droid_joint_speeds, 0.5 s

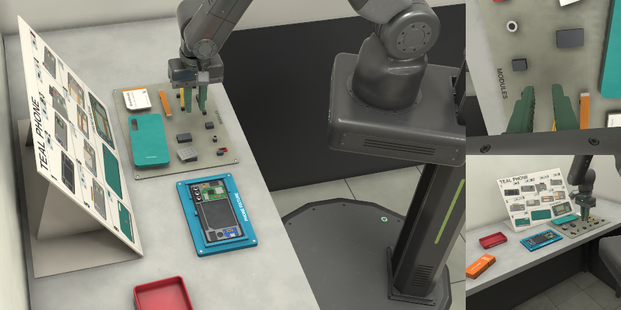R joints -20 47 104 1 29 85, 470 79 49, 0 0 -100, 91 41 0, 19. Torso joints 507. Camera 285 1229 1060, 6 -71 -71, -99 -14 6

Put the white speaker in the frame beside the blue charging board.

[0.49, 0.03, -0.09, 0.00, 0.05, -0.49, 0.83, 0.000]
